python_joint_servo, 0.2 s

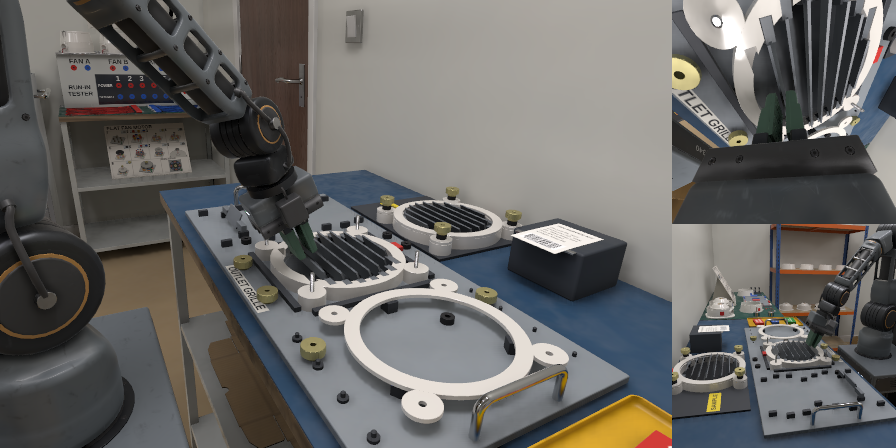R joints -21 -6 140 -19 25 -53, 388 99 861, 40 0 -92, 92 0 40, 9. Torso joints 361. Base. Camera 132 -475 1129, 45 82 -35, 88 -47 3
arm.servo_j([-0.370, -0.106, 2.439, -0.331, 0.443, -0.933])
arm.gripper.move(0.009)
torso.move(0.361)
base.move(0.000, 0.000, 0.000)

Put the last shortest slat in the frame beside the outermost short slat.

arm.servo_j([-0.402, -0.128, 2.376, -0.254, 0.565, -0.982])
arm.gripper.move(0.013)
